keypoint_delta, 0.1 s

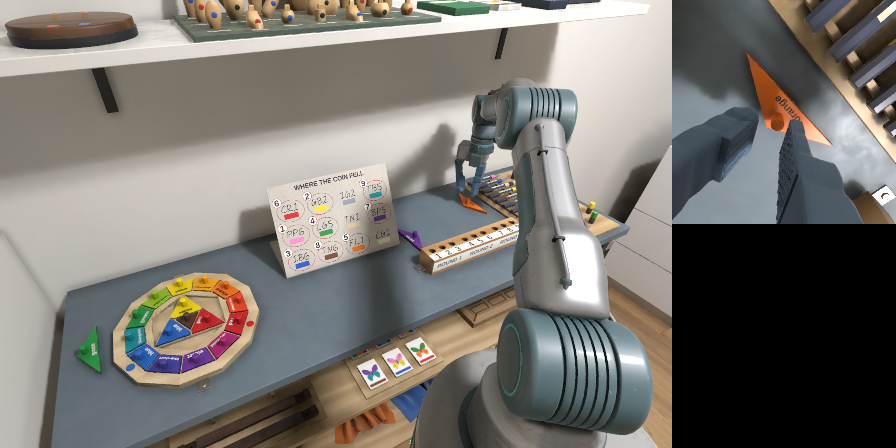R 415 591 969, 3 100 -3, 85 -4 -52, 22. Base. Camera 1467, 0 59 80, 100 -1 0

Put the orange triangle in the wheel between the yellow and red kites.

R501506500 B500500500
